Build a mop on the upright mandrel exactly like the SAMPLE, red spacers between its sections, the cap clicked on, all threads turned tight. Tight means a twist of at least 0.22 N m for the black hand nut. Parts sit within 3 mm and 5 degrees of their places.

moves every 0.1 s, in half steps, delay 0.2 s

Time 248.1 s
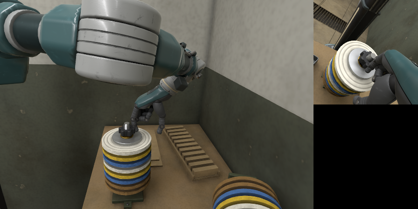C521 R496572383500600501400500510036t515511624i513580625m506544574r490540566l479539560e486505314

R446502507i502504500
R451502525i501506500e504496504
R466502538500500498500i499508500
R482502539i498507500
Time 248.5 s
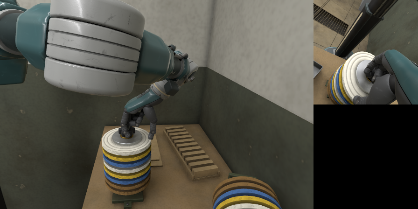C521 R490573377500600501400500509034t515511624i516576625m506544574r490540566l479539560e482506308

R493502526i498505500m500500501
R493502512i498501500m500500502
R484500503i498499500
R474498503i498498500
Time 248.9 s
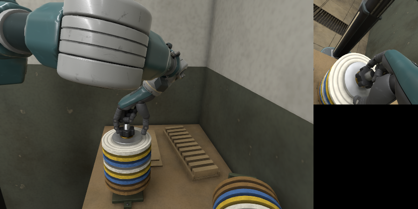C521 R485573383500600500400500508039t515511624i517586625m506544574r490540566l479539560e485505312

R478498503i499497500
R488498501
Ri501498500
Rm500500499
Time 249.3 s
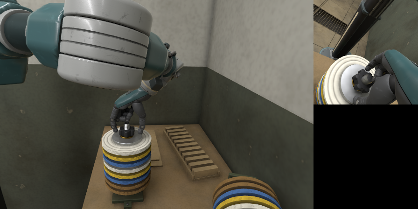C521 R482573384500600500400500508038t515511624i514585625m506543575r490540566l479539560e484505311

hold
R496500502500482500500
R496500502500452500500
R498500502500426500500
R500498502498416500500e533498556
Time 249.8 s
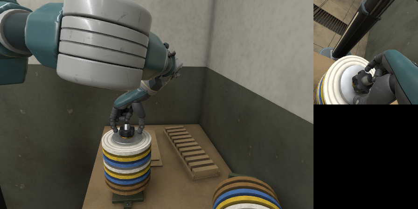C521 R481573384500600501400500505037t515511624i515583625m506543574r490540566l479539560e485505312

R498498500498416498500
R498498500500416498500e525490553
R496500500500416500500
R498498502498416500500
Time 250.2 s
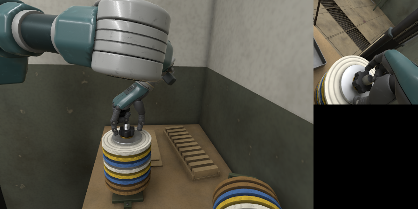C521 R482572384500600500412500453037t515511624i515583625m506543574r490540566l479539560e491505322

R498500502498434500500e514490533
R498500502500466500500
hold
hold
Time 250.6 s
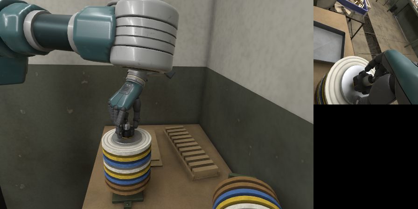C521 R481573384500600500450500413037t515511624i515583625m506543574r490540566l479539560e495504331

hold
hold
hold
R496498502
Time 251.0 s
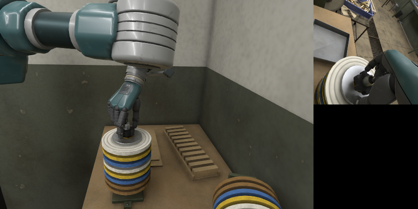C521 R481573384500600501454500411037t515511624i515583625m506543574r490540566l479539560e495503332

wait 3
Rt500504500i500495500
hold
Rt500504500i500495500
Rt500504500i500495500
Rt500504500i500495500
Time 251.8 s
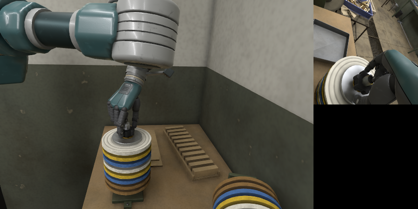C521 R481572384500600501453500412033t515514624i515579625m506543574r490540566l479539560e495503332

Rt500504500i500495500
Rt500504500i499500500
Rt500504500i500501500
Rt500504500
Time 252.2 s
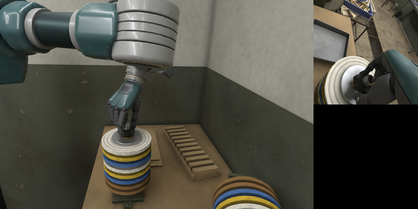C521 R481572384500600501453500412027t515517624i515575625m506543574r490540566l479539560e495503332

Rt500504500
Rt500504500
Rt500501500i500498500
Rt501511498i501486498m500500499r500500499l500500498
Rt501518495i502480495m500500497r500500497l501500497
Ri502482496
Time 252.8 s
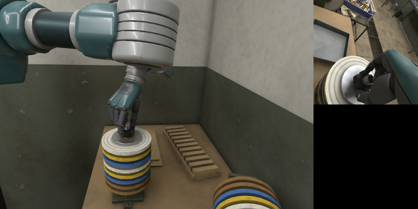C521 R481572385500600501453500412021t515523624i515575626m506543574r490540566l479539560e495503332

Rt502519495i502482496m500500497r500500497l501501497
Rm500500497r500500497
Rm500500497l500500498
Rm500500497r500500497l500500498
R498498502500504498500
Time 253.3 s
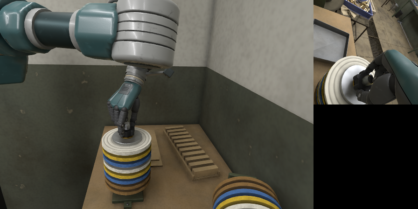C521 R481573384500600501453500412018t515525624i515572625m506543570r490540562l479540555e495503332

R498498502500522498500m500500497r500501497l500501498
R498498502500544500500
R496498500500558500500t503522494i503477494m500500497r500501498l500501498
R496498502500560500500t503518495i503481495m500501498r500501498e488500467
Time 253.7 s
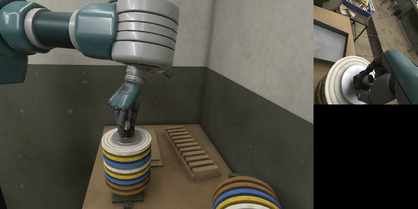C521 R481573385500600501449501414018t514525624i515573625m506544566r490541559l479540553e495503331

R496498502500560500500l500501499
R496498502500560500500m500501499r499501499
R496498502500560500500r499501499
R496500502500560500500
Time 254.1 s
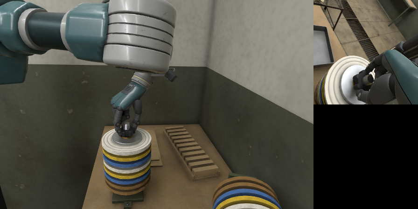C521 R481573384500600500419500441018t515525624i516573625m506544563r490542556l478541551e492504326

R496500502500560500500e478496457
R496498502502560500500
R496498502502560500500
R496498502500560500500t501521494i501480495
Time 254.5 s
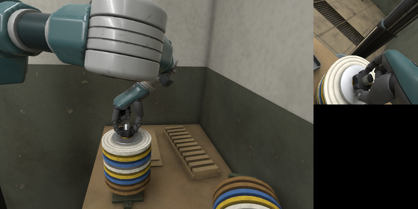C521 R481573384500600500402500480018t516525624i516572625m506545563r490543556l478542551e489504318

R496498504500560500500t502525492i502477493
R496500504500560500500t503529490i503473491
R496500504502560500500t504533488i503469489
R496498504500560500500t506536485i503466487
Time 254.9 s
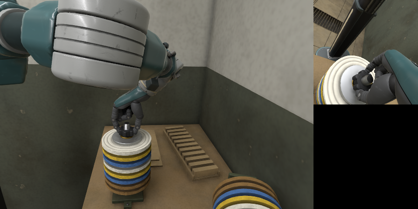C521 R482573384500600500402500521018t515525624i516572625m506545563r490543556l478542551e483504309

R496498506500560498500t508540483i504463485
R498500508502558498500t510540482
R498498508502546500500t511542482i504463484
R498500502500494500500t513543481
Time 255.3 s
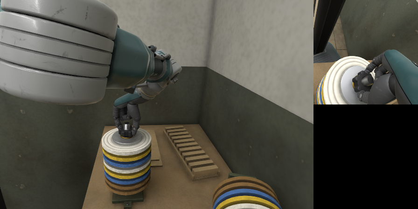C521 R481573384500600499419500559018t511525624i517570625m506545563r490543556l478542551e475505300

hold
hold
hold
hold
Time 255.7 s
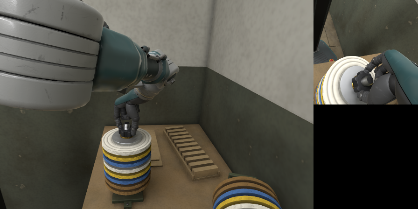C521 R481573384500600500423500564018t513524624i518569625m506545563r490543556l478542551e474505299

R496498502t510536486i502468487
Rt504514497i500488497
R496496502t501500500i501500500
R498492502t501499500i501501500
R498486502t501499500i500502500
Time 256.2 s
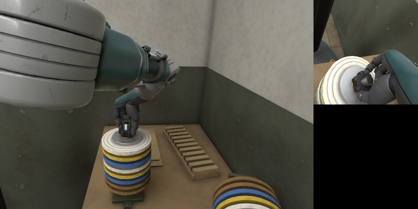C521 R481573384500600500423500564019t512523624i517570625m506545563r490543556l478542551e473505298

R496476500t501499500i500502500
R496466500t501496499i500504500m500500501r500500501l500500501
R496458502498498498500t503492499i499508500m500499505r500500503l500499504
R495454516498488496500t502494500i498506500m500500506r501497505l500499503
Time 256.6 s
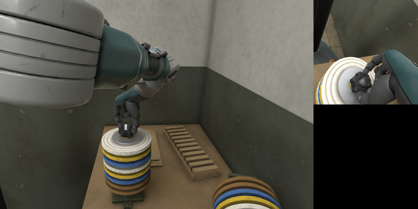C521 R481570384500600500423500564023t512521625i518573625m506545563r490543556l478542551e473505298

R490456536500474494500t502498500i498502500m500500506r500498506l501498505
R482476571503448490500i498498500m500500506r500500504l500500503e566488576
R475502599503424486500m500499505r500500504l500500503e593490623
R466534608503408488500t500501500r500500502e598502652
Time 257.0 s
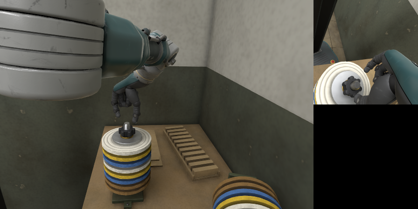C521 R481561387502600500418502558033t514514624i516580625m506544569r490540561l478540555e476503300

R461558600502408494500r500500502l501500501e578516654
R456582578500414500500m500500501r500500502l501500501e556532649
R455600556496422504500e537546636
R462614536494432506500l500499501e520558619
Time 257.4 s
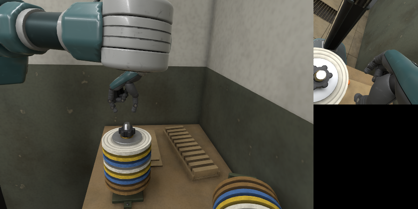C521 R475566408508600505400508504030t515515624i515578625m506543574r490541565l478540558e494503328

R469620526492438506500e506564606
R475626519492444504500e497566596
R479624517494450504500e487570587
R485612513496462502500e484560569
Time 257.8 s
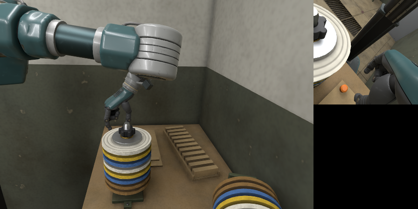C521 R468589416502600503411504455030t515515624i515577625m506543574r490540566l478539559e499514354

R490598507498472500500
R494570504500484500500
R496544502
R498520502
